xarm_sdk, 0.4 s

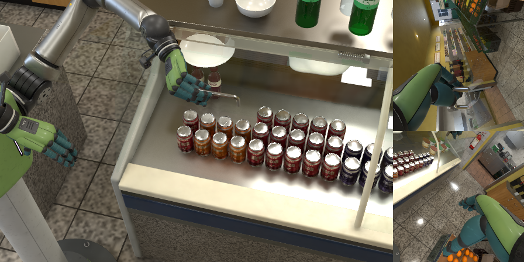R 392 -1 1392, 0 0 -100, 89 45 0, 96, tips 15 -12 123, 21 106 124, 4 106 125, -13 107 122, -28 104 102. L 632 315 1413, 84 17 -51, -27 95 -13, 0, tips 14 -48 121, 22 -54 127, 3 -45 123, -12 -51 122, -27 -49 110. Camera 1163 -440 2437, -37 50 -78, 84 54 -6
right.set_servo_cartesian([391.8, -0.7, 1392.3, -180.0, -0.1, 116.9])
right.set_gripper_position(850)
right.move_thumb(14.9, -12.0, 123.1)
right.move_index(21.1, 105.6, 124.2)
right.move_middle(3.9, 106.3, 125.3)
right.move_ring(-12.6, 106.7, 121.6)
right.move_little(-28.2, 104.3, 102.2)
left.set_servo_cartesian([631.6, 315.4, 1413.1, -165.3, 58.2, -151.5])
left.set_gripper_position(0)
left.move_thumb(14.4, -48.0, 121.2)
left.move_index(21.7, -53.8, 126.6)
left.move_middle(2.9, -45.3, 123.1)
left.move_ring(-12.3, -51.3, 121.8)
left.move_little(-27.3, -49.3, 109.6)

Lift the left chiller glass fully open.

right.set_servo_cartesian([390.8, -0.5, 1392.6, -180.0, 0.0, 116.9])
left.set_servo_cartesian([629.3, 316.3, 1411.9, -167.4, 58.5, -152.2])
left.move_thumb(14.5, -46.7, 121.3)
left.move_index(21.7, -56.0, 127.0)
left.move_middle(2.7, -47.5, 123.4)
left.move_ring(-12.7, -53.8, 121.6)
left.move_little(-27.3, -51.9, 109.6)
